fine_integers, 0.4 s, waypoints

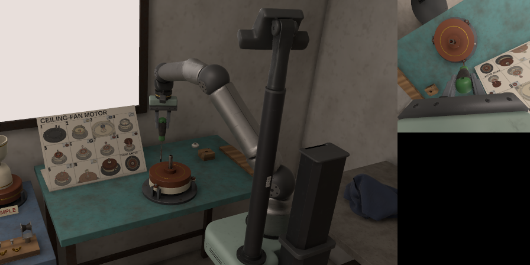R 610 150 1056, 0 0 -100, 35 94 0, 32. Camera -845 797 1748, 79 -45 -41, -47 -88 6
60984,15021,105592,-5527,-30901,-65,3231

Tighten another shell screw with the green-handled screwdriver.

60882,15206,104954,-5417,-30975,42,0
